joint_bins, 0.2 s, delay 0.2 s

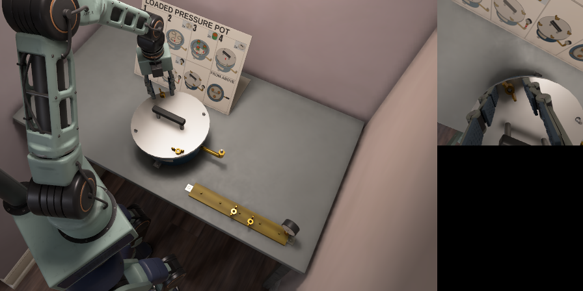R joints -46 32 -14 108 12 42 139, 417 264 145, -1 0 -100, 91 -42 0, 50. Torso joints 403. Camera 124 -408 1072, 30 37 -88, 78 -62 0

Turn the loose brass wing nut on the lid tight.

143 128 147 128 114 127 60 92 128
